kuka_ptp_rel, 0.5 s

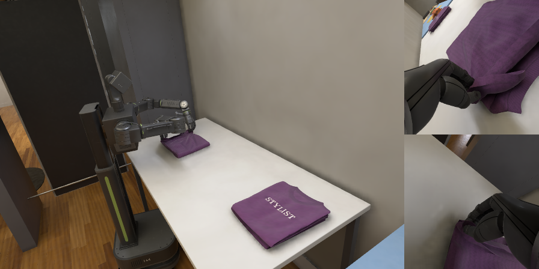R joints 84 -10 -102 102 -117 48 -149, 269 242 44, 0 -1 -100, 0 100 -1, 0, tips 14 37 103, 18 50 105, 4 49 104, -11 45 102, -23 46 92. L joints 73 66 -83 88 119 -66 -71, 494 302 45, 0 0 -100, -12 99 0, 2, tips 15 -35 103, 18 -50 106, 3 -49 105, -11 -44 102, -23 -45 92. Torso joints 651. Base. Camera 253 -1509 804, 16 90 -41, 96 -23 -12

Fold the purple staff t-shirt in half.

R: PTP_REL {A1 -2.16, A2 0.02, A3 1.02, A4 -0.59, A5 -0.89, A6 1.50, A7 -1.31}
L: PTP_REL {A1 -0.20, A2 -0.02, A3 -0.08, A4 -0.07, A5 0.02, A6 0.20, A7 -0.20}
L: GRIP(0.0)
